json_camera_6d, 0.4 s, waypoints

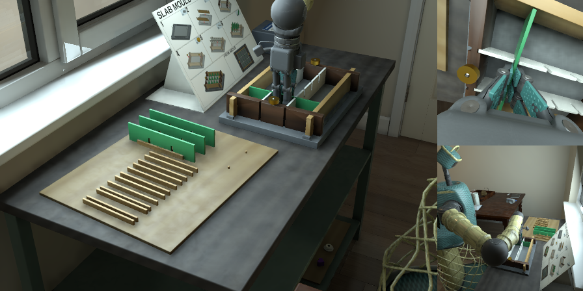R 171 -128 1527, 0 85 52, 49 -45 75, 4. Camera 754, 0 -85 -52
{"arm": {"position": [0.171, -0.128, 1.527], "rotation": [-0.872, -0.254, 0.419, 0.490, -0.453, 0.745], "gripper": 0.004}}

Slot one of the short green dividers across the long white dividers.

{"arm": {"position": [0.170, -0.128, 1.527], "rotation": [-0.872, -0.253, 0.419, 0.490, -0.452, 0.746], "gripper": 0.018}}
